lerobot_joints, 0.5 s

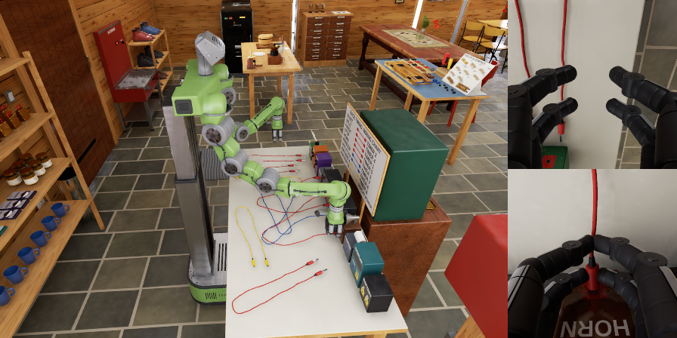R joints 21 22 30 48 137 124 28, 571 -381 846, 1 0 -100, 2 100 0, 0, tips 19 -3 145, 18 6 147, -18 11 145, -18 -11 145. L joints 34 -19 65 69 64 -153 -60, 397 412 903, 0 0 -100, 0 100 0, 30, tips 18 23 147, 18 -23 147, -18 -23 147, -18 23 147. Torso joints 725. Base. Camera 188 -1363 1918, 2 82 -57, 100 -5 -3
{"right_j1.pos": 20.6, "right_j2.pos": 22.0, "right_j3.pos": 29.6, "right_j4.pos": 48.3, "right_j5.pos": 136.9, "right_j6.pos": 123.9, "right_j7.pos": 27.6, "right_grip.pos": 0, "right_thumb_x.pos": 18.7, "right_thumb_y.pos": -3.3, "right_thumb_z.pos": 145.4, "right_index_x.pos": 18.4, "right_index_y.pos": 6.0, "right_index_z.pos": 146.5, "right_middle_x.pos": -18.4, "right_middle_y.pos": 11.1, "right_middle_z.pos": 145.1, "right_ring_x.pos": -18.4, "right_ring_y.pos": -10.9, "right_ring_z.pos": 145.3, "left_j1.pos": 33.9, "left_j2.pos": -18.9, "left_j3.pos": 64.8, "left_j4.pos": 68.5, "left_j5.pos": 63.8, "left_j6.pos": -152.5, "left_j7.pos": -59.9, "left_grip.pos": 24, "left_thumb_x.pos": 18.4, "left_thumb_y.pos": 23.2, "left_thumb_z.pos": 146.8, "left_index_x.pos": 18.4, "left_index_y.pos": -22.9, "left_index_z.pos": 146.8, "left_middle_x.pos": -18.4, "left_middle_y.pos": -22.9, "left_middle_z.pos": 146.8, "left_ring_x.pos": -18.4, "left_ring_y.pos": 22.9, "left_ring_z.pos": 146.8, "t1.pos": 725.3, "forward.pos": 0.0, "left.pos": 0.0, "turn_left.pos": 0.0}

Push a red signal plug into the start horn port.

{"right_j1.pos": 20.0, "right_j2.pos": 26.7, "right_j3.pos": 26.3, "right_j4.pos": 45.3, "right_j5.pos": 138.7, "right_j6.pos": 120.9, "right_j7.pos": 29.9, "right_grip.pos": 0, "right_thumb_x.pos": 18.6, "right_thumb_y.pos": 28.2, "right_thumb_z.pos": 122.1, "right_index_x.pos": 18.4, "right_index_y.pos": -40.0, "right_index_z.pos": 107.7, "right_middle_x.pos": -18.4, "right_middle_y.pos": -33.3, "right_middle_z.pos": 111.7, "right_ring_x.pos": -18.4, "right_ring_y.pos": 34.0, "right_ring_z.pos": 110.8, "left_j1.pos": 33.6, "left_j2.pos": -18.4, "left_j3.pos": 64.5, "left_j4.pos": 68.1, "left_j5.pos": 63.6, "left_j6.pos": -152.4, "left_j7.pos": -59.7, "left_grip.pos": 24, "left_thumb_x.pos": 18.4, "left_thumb_y.pos": 22.8, "left_thumb_z.pos": 147.4, "left_index_x.pos": 18.4, "left_index_y.pos": -22.6, "left_index_z.pos": 146.9, "left_middle_x.pos": -18.4, "left_middle_y.pos": -22.6, "left_middle_z.pos": 146.9, "left_ring_x.pos": -18.4, "left_ring_y.pos": 22.6, "left_ring_z.pos": 146.9, "t1.pos": 725.0, "forward.pos": 0.1, "left.pos": 0.0, "turn_left.pos": 0.0}
